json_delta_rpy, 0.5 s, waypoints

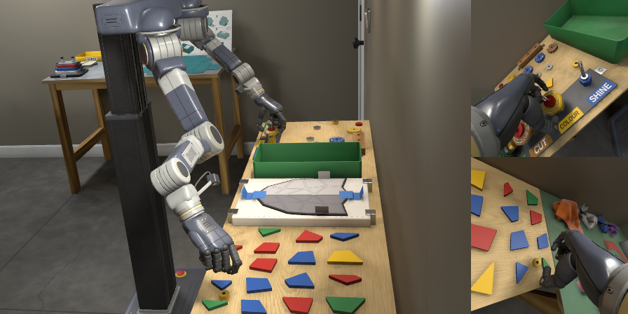R 300 -718 73, 0 0 -100, 81 -58 0, 24, tips 16 20 106, 17 74 108, 6 44 74, -10 40 66, -22 39 60. L 337 230 59, -2 -8 -100, -96 27 0, 41, tips 14 -8 117, 15 -86 118, 6 -44 73, -10 -40 65, -22 -40 57. Base. Camera 537 -1763 775, -16 91 -38, 99 14 -8

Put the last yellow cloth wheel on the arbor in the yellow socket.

{"right": {"position": {"x": 0.1, "y": -0.4, "z": 0.2}, "rotation": {"roll": 0.0, "pitch": 0.0, "yaw": 0.7}, "thumb": {"thumb_x": 0.1, "thumb_y": -0.5, "thumb_z": 0.9}, "index": {"index_x": 0.0, "index_y": 0.1, "index_z": 0.1}, "middle": {"middle_x": 0.0, "middle_y": 0.0, "middle_z": 0.1}, "little": {"little_x": 0.2, "little_y": 0.0, "little_z": 0.1}}, "left": {"position": {"x": 9.9, "y": 1.4, "z": 50.0}, "rotation": {"roll": -0.1, "pitch": 0.1, "yaw": 0.2}, "thumb": {"thumb_x": 0.3, "thumb_y": -0.1, "thumb_z": 0.1}, "index": {"index_x": 0.4, "index_y": 0.3, "index_z": -0.3}, "middle": {"middle_x": 0.0, "middle_y": -0.1, "middle_z": 0.1}, "ring": {"ring_x": 0.0, "ring_y": 0.0, "ring_z": 1.7}, "little": {"little_x": 0.2, "little_y": 0.0, "little_z": 2.4}}, "base": {"forward": -0.3, "left": -0.4, "turn_left": 0.0}}
